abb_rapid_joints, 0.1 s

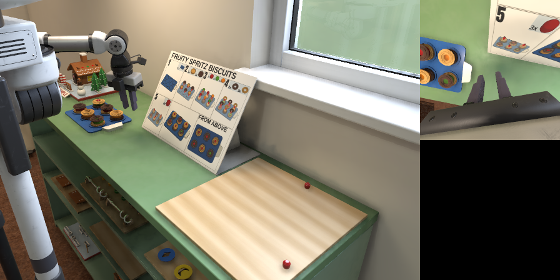R joints -86 97 84 131 89 86 120, 609 134 110, 14 5 -99, 25 -97 -1, 25. Torso joints 619. Camera -80 -787 560, 69 56 -46, 64 -77 0
MoveAbsJ [-86.2,96.6,84.0,130.8,88.5,86.4,120.4], vmax, fine, tool0;
g_MoveTo 25.5;
Set_torso [618.5];

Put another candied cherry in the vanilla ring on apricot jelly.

MoveAbsJ [-80.7,97.4,83.3,135.4,89.0,85.6,113.1], vmax, fine, tool0;
